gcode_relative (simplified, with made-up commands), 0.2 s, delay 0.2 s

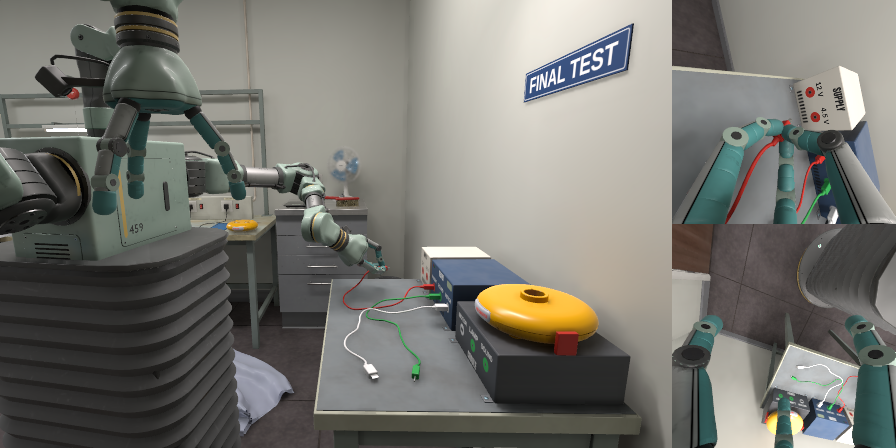R 333 -258 351, 0 0 -100, 0 100 0, 142, tips 0 -82 147, 71 41 147, -71 41 147. L 539 382 74, 66 49 -57, 45 34 82, 3, tips 0 5 144, 11 -3 146, -11 -3 146. Base. Camera 602 -616 386, -19 97 -18, 98 19 -1

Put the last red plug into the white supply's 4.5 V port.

T2 G91 G1 X22.4 Y4.3 Z-7.0 A0.3 B-0.3 C-7.1 S13.9
